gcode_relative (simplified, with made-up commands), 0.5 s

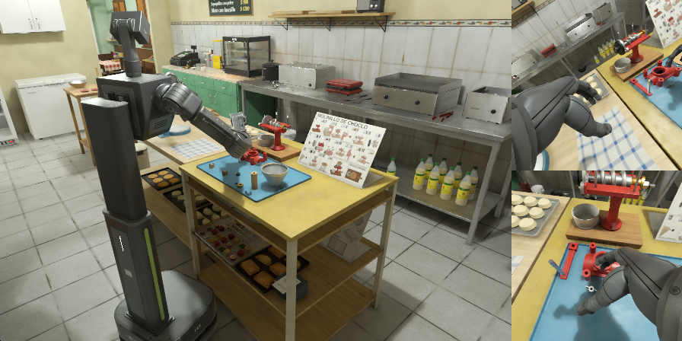R 559 -133 121, 2 59 -81, 82 -47 -32, 76, tips 12 -5 104, 20 84 105, 5 84 105, -9 34 56, -18 33 50. L 580 186 286, -9 -25 -96, -93 36 -1, 46, tips 13 -10 105, 20 -69 106, 5 -69 105, -8 -34 55, -18 -33 50. Base. Camera -849 -1176 765, 75 50 -42, 54 -84 -3

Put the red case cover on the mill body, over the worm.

T1 G91 G1 X36.4 Y-22.5 Z-16.0 A-18.0 B-0.6 C8.7 S75.9
T2 G91 G1 X0.0 Y0.0 Z0.0 A0.0 B0.0 C0.0 S46.4
